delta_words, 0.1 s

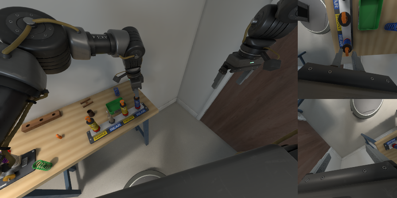R 328 280 335, 0 100 0, -97 0 -23, 110. L -74 422 418, 0 100 0, -31 0 95, 29. Base. Camera 584, 0 75 66, 100 0 0

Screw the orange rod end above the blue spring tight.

R right 0 L right 0 ccw 15 close 29 B500500500
